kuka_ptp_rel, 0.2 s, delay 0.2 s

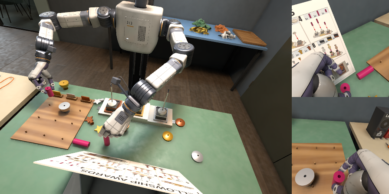R joints 60 73 -64 106 -122 50 -105, 595 -352 889, 19 41 -89, 90 -44 0, 10, tips 15 28 124, 16 64 126, 6 44 64, -10 41 57, -22 41 52. L joints 90 12 -98 43 113 -42 17, 765 7 910, -12 -44 -89, -97 26 0, 26, tips 15 -18 124, 15 -75 126, 6 -43 75, -10 -40 66, -22 -39 59. Torso joints 614. Base. Camera 1067 155 1417, -72 -2 -69, -14 98 12

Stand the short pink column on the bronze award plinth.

R: PTP_REL {A1 2.25, A2 -3.52, A3 0.95, A4 0.31, A5 4.54, A6 2.17, A7 -5.44}
R: GRIP(0.0)
R: SET_ring({ring_x 0.4, ring_y 1.7, ring_z -0.7})
R: SET_little({little_x -0.4, little_y 1.0, little_z -0.9})
L: PTP_REL {A1 -0.01, A2 0.06, A3 0.03, A4 0.06, A5 -0.01, A6 0.01, A7 -0.01}
